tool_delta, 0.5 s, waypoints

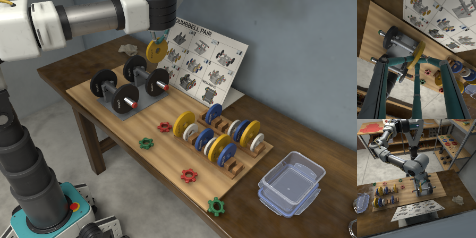R -86 524 1068, 0 100 0, 70 0 -71, 4, tips 0 -14 198, 2 5 197, -4 5 198. Base. Camera 797, 0 66 75, 100 0 0

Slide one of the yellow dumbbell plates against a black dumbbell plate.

R494353498500500500529t500526490i475481484m527481484 B500500500
